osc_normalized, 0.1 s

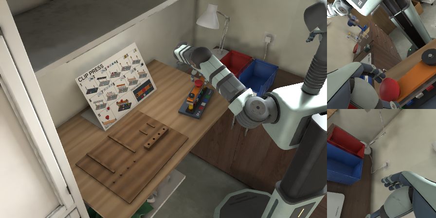R 428 -349 317, 0 0 -100, 100 0 0, 81, tips 13 -10 103, 18 89 104, 3 90 105, -11 90 102. L 527 223 148, 0 -1 -100, 58 82 -1, 51, tips 13 -7 104, 20 -71 105, 6 -71 105, -8 -34 55. Base. Camera -574 757 1091, 70 -21 -69, -30 -95 0

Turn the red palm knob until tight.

[0.000, 0.000, 0.000, 0.000, 0.000, 0.000, -1.00, 0.000, 0.000, 0.000, 0.000, 0.000, 0.000, 0.000, 0.000, 0.000, 0.000, 0.000, 0.000, 0.000, 0.000, 0.000, 0.000, 0.000, 0.000, -0.27, 0.000, 0.000, 0.000, 0.000, 0.000, 0.000, 0.000, 0.000, 0.000, 0.000, 0.000, 0.000, 0.000, 0.000, 0.000]
